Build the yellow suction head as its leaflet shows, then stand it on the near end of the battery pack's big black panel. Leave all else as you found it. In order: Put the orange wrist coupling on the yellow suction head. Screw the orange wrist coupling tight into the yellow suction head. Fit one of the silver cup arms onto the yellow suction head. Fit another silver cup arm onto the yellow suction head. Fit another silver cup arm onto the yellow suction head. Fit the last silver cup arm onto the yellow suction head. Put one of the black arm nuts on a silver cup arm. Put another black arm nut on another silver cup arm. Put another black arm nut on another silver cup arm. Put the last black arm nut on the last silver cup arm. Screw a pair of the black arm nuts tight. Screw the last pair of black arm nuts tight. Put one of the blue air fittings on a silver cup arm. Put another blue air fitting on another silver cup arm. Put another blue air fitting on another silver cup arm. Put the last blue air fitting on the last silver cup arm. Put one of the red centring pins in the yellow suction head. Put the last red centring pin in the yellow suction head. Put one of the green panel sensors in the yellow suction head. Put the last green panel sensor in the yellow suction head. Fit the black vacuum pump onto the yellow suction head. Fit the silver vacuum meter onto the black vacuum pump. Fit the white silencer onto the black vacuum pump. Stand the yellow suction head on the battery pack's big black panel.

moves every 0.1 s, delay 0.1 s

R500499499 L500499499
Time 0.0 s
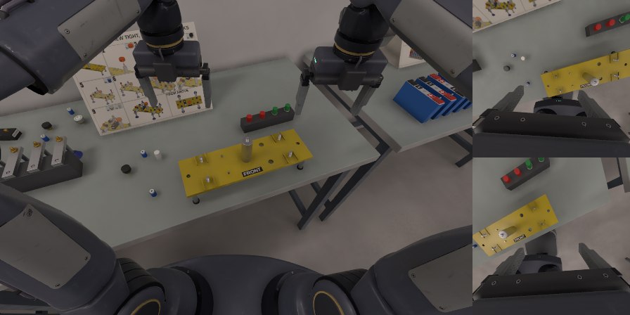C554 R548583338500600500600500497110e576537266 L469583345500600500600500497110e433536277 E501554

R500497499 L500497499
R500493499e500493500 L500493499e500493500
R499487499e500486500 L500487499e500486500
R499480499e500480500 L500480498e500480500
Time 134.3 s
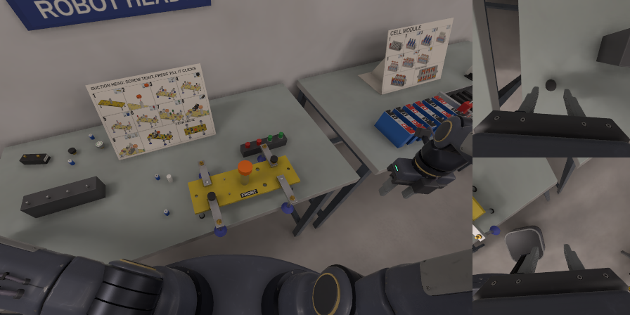C554 R607637316500600500599500487050e581537255 L306673295500600500594500533050e374583272 E501554

hold
L501512499
L501524499
L501527499
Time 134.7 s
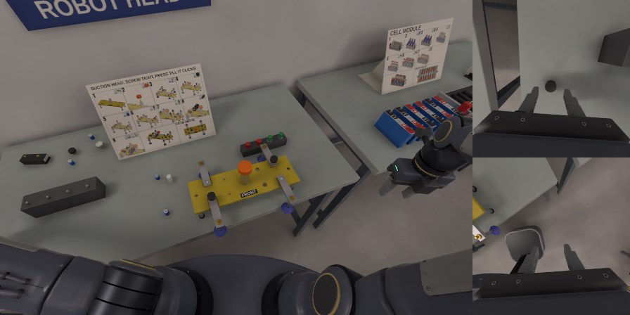C554 R607637316500600500599500487050e581537255 L306678295501600500594500533050e373586272 E501554

L500521499
L500512499
hold
L501499499
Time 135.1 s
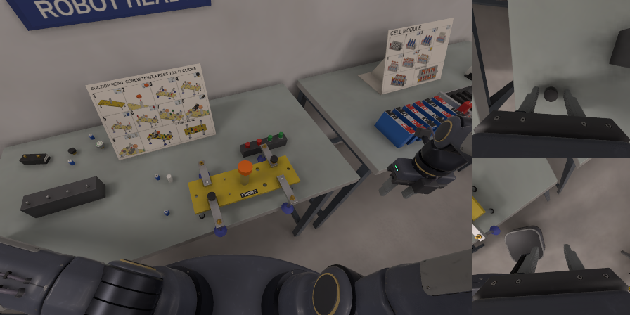C554 R607637316500600500599500487050e581537255 L306684295501600500594500533050e372590272 E501554

L501498499500500501460
L501499499500500501460
L501499499500500500460
hold
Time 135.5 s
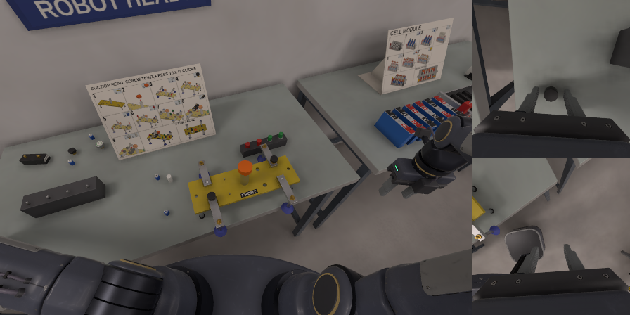C554 R607637316500600500599500487050e581537255 L306684295500600500594500533036e372589272 E501554

L501499500501500500464
hold
hold
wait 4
L502486499
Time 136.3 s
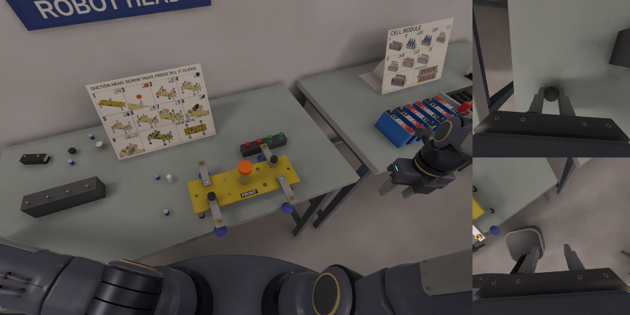C554 R607637316500600500599500487050e581537255 L306684295500600500594500533026e372589272 E501554

L506474500
L522467504
L540467508e523452496
L552471511e529450496
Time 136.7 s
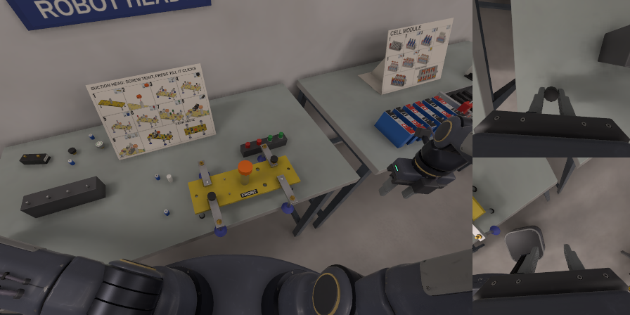C554 R607637316500600500599500487050e581537255 L312674296500600500594500534026e378575271 E501554

L559477513e532453497
L562483513
L563485513
L563487513
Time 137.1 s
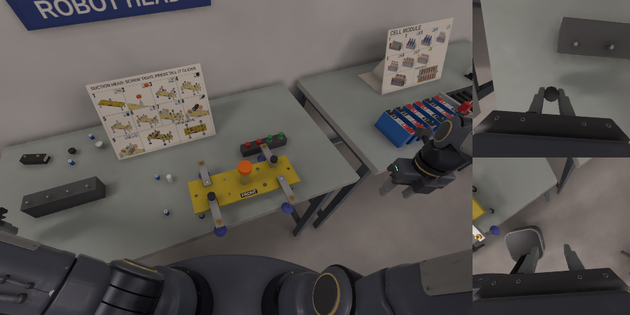C554 R607637316500600500599500487050e581537255 L337666302499600500594500533026e392556270 E501554

L562489513
L562489513
L562489513
L562489513
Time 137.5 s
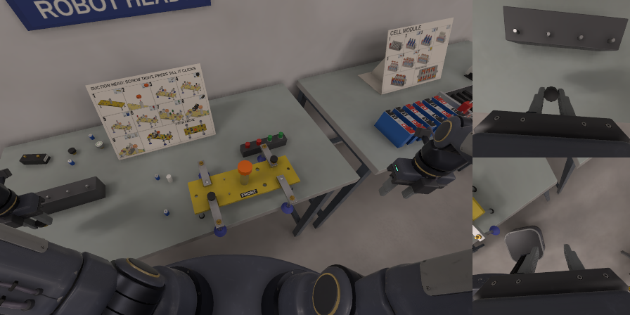C554 R607637316500600500599500487050e581537255 L363661307499600500594501533026e404546268 E501554

L561489513
L562489513
L562489513
L562489514
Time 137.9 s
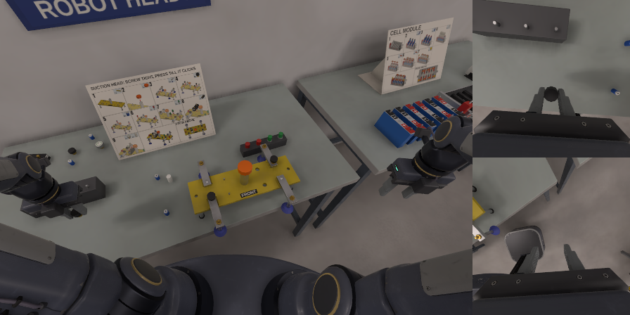C554 R607637316500600500599500487050e581537255 L389656313499600500594500534026e414540264 E501554

L561489513
L561490513
L561490513
L561489514
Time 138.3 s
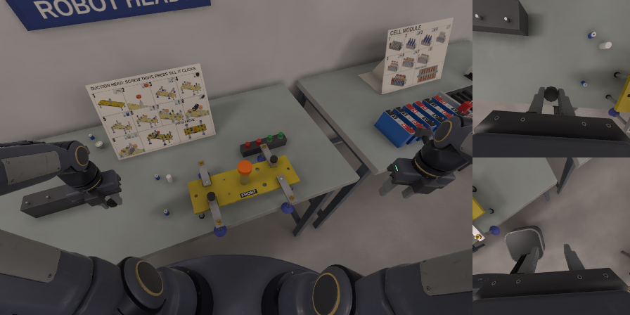C554 R607637316500600500599500487050e580537255 L412653318499600500594501533026e417539262 E501554

L562489514
L563489513
L561490513e498506526
L562489514
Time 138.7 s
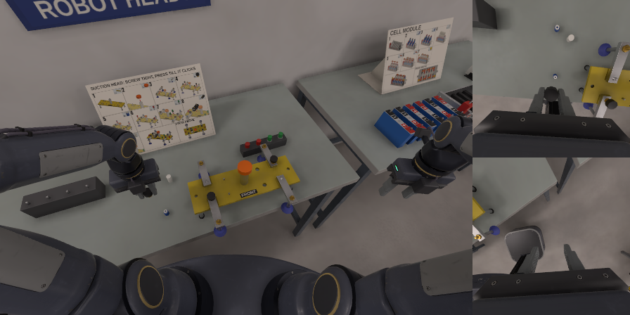C554 R607637316500600500599500487050e580537255 L442648324499600500594501533026e417540271 E501554

L560490514
L561490513500500499500
L561489513
L561489513
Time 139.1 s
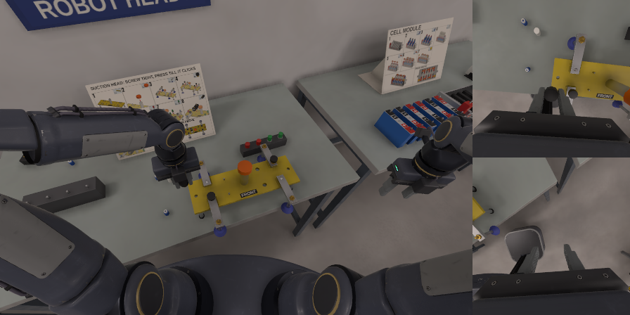C554 R607637316500600500599500487050e580537255 L468643330499600500594501533026e422543286 E501554

L560489513
L561489513
L562489513e535513535
L560491513
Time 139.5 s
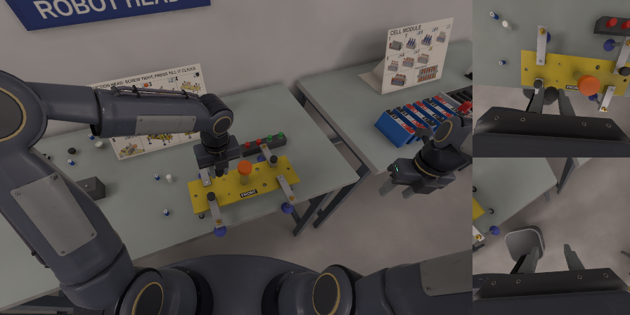C554 R607637316500600500599500487050e580537255 L491639335500600500594501534026e432546298 E501554

L561493513
L561497513
L561504512
L555517512e548526522
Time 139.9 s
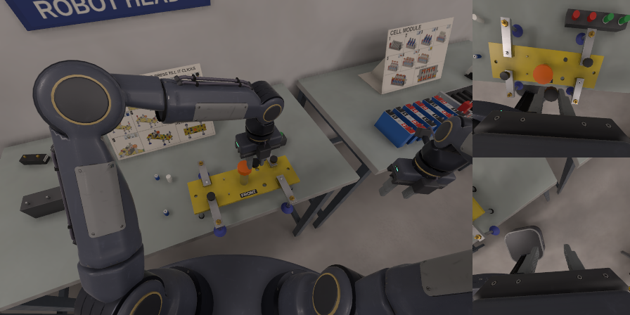C554 R607637316500600500599500487050e580537255 L520637342499600500594501534026e455554312 E501554

L548529511e544530521
L533539507
L517542504
L506536501
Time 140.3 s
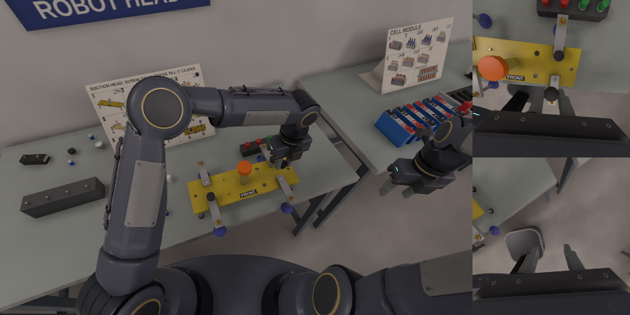C554 R607638316500600500599500487050e580537255 L538650345499600500594501534026e470566319 E501554

L500525500
L499512499
hold
hold
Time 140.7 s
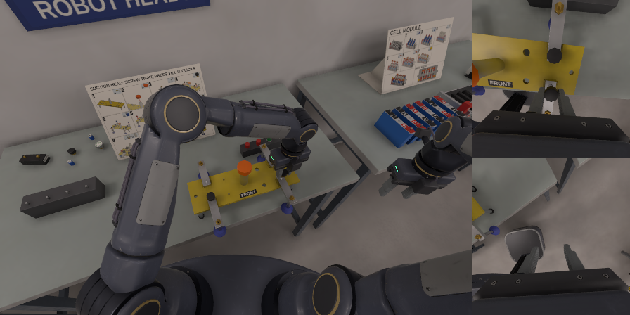C554 R607637316500600500599500487050e580537255 L539659346500600500594500533026e472569320 E501554

hold
hold
L497499499
L497500499
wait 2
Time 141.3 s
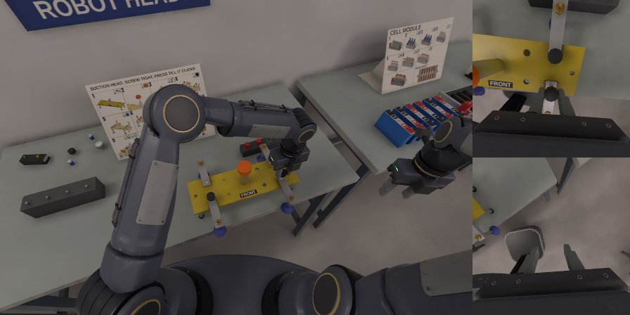C554 R607637316500600500599500487050e580537255 L539659346500600500594500533026e472568321 E501554

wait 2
L498501499
L498503499
L498505499
L499505499
L499505499
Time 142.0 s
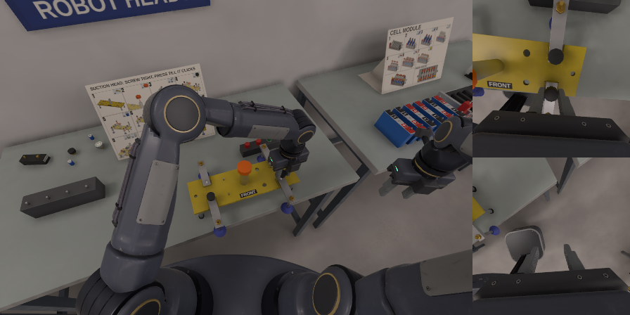C554 R607638316500600500599500487050e580537255 L539661346500600500594500533026e472569321 E501554

L499505499
L499504499
L499499499
hold
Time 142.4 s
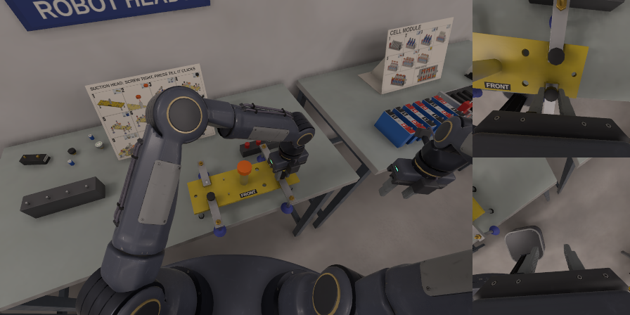C554 R607637316500600500599500487050e580537255 L539663346500600500594500533026e473570321 E501554

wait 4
L499499499500503500500
L499499499501521500500
L499499499500540499500
L499499500500549499500
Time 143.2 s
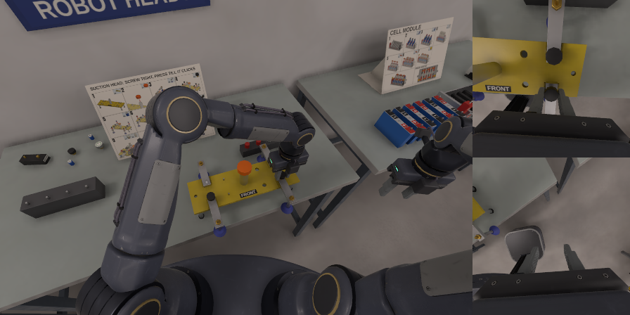C554 R607637316500600500599500487050e580537255 L539663345500600500598500522026e472570322 E501554

L499499500500551500500e492512510
L499499500500552500500
L499499499500550499500
L500499499500551499500
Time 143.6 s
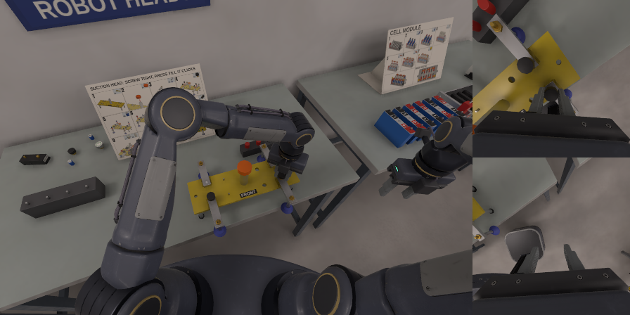C554 R607637316500600500599500487050e580537255 L539663346500600500582500443026e468575326 E501554

L500499499500552500500e494513508
L500499499500551499500
L500499499500552499500
L500499499500552500500
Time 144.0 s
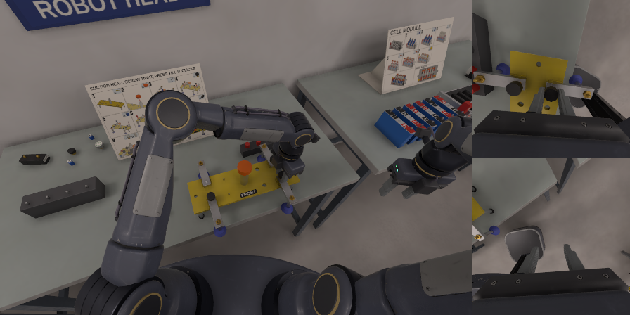C554 R607637316500600500599500487050e580537254 L539663346500600500529500404026e466579328 E501554

L500499498500551500500e496513507
L500499498500552499500
L500499498500552500500
L500499498500551500500
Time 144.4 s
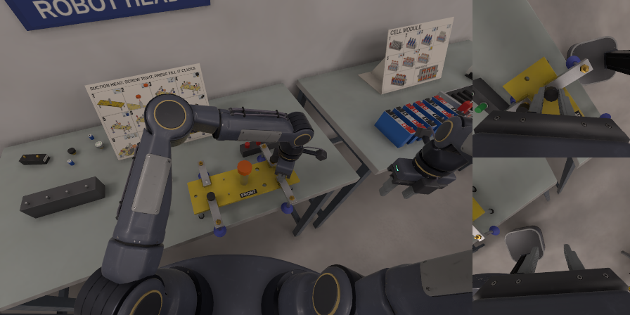C554 R607637316500600500599500487050e580537254 L539663346500600500447500415026e464584331 E501554

L500499498499551500500e497513506
L500499498499552500500
L500499497499548500500
L499499497499531500500
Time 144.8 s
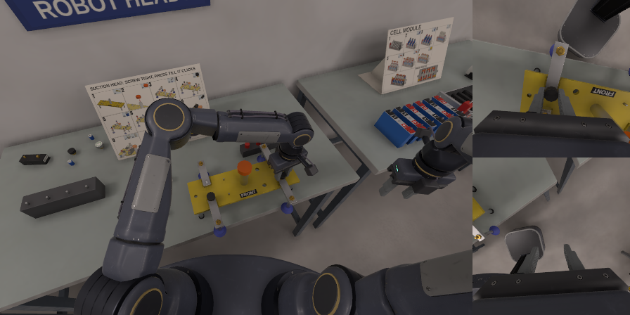C554 R607638316500600500599500487050e580537254 L539663346500600500403500474026e463588333 E501554

hold
L499499497
hold
L499499499500500500500
hold
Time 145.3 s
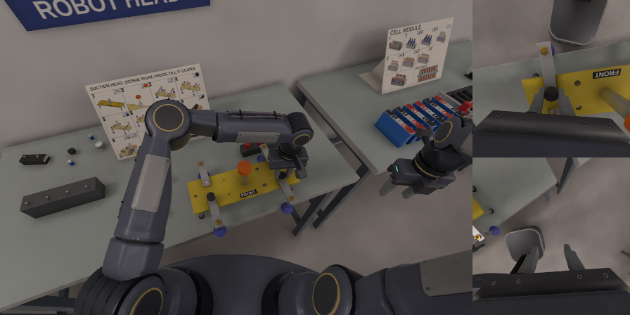C554 R607638316500600500599500487050e580537254 L539663346500600500400500492026e463588333 E501554

hold
hold
L499499499500500500513
hold
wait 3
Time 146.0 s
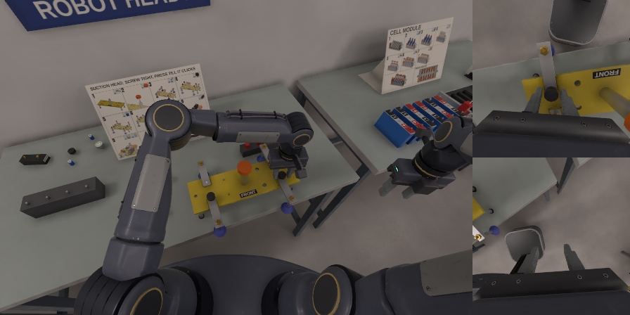C554 R607638316500600500599500487050e580537255 L539663346500600500400500492039e463588333 E501554

L499490498500499500500
L498477498500498500500
L493462498500491500500
L485452500500483500503
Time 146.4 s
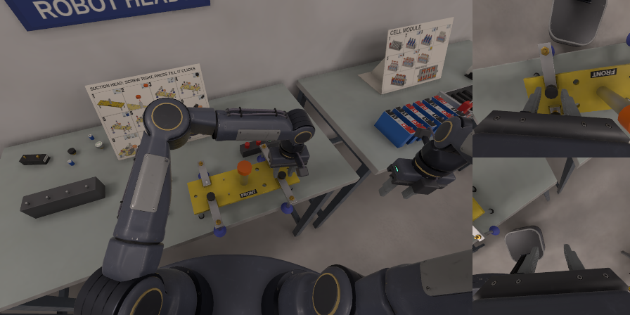C554 R607638316500600500599500487050e580537255 L538657346500600500401500490039e461583331 E501554

L471453503499476500500e474474491
L457461505499472500500e462476490
L445474506500468500500e453477487
L440486506500465500505e451479484
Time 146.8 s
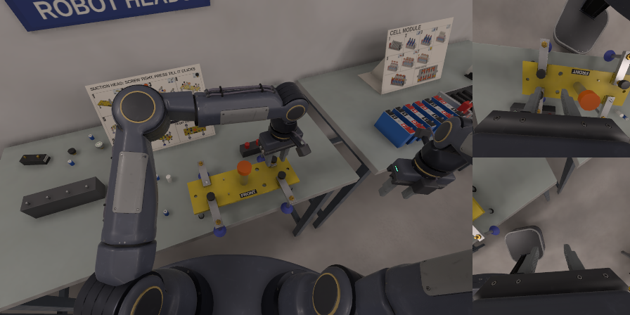C554 R607638316500600500599500487050e580537255 L525639348500600500411500454042e446572327 E501554

L437495507500462500500e451482481
L436500508499459501500e454484478
L437504507499458501500e459485476
L437505507500456500503e462485474
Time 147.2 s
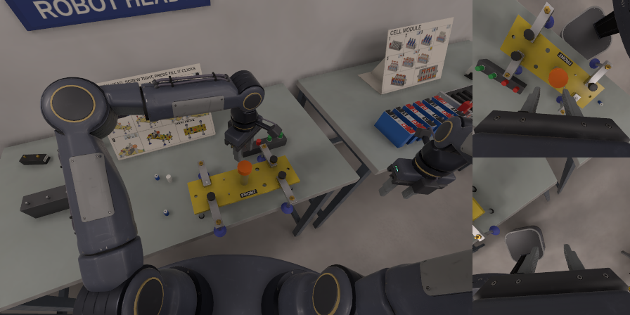C554 R607637316500600500599500487050e580537255 L499637351500600500450500413044e426564317 E501554

L438506507500456500500e466486472
L438506508500455500500e472488472
L438506508500454500500e476489472
L437505507500453500500e479490473
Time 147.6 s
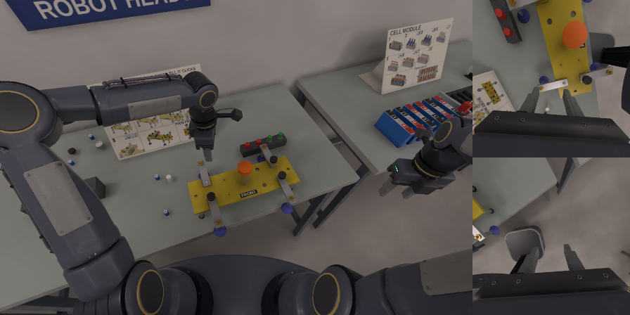C554 R607638316500600500599500487050e580537255 L472640355500600500515500401047e413559305 E501554

L439505507500455500500
L437506507499455500503
L438506507500457500500
L438505508500458501500
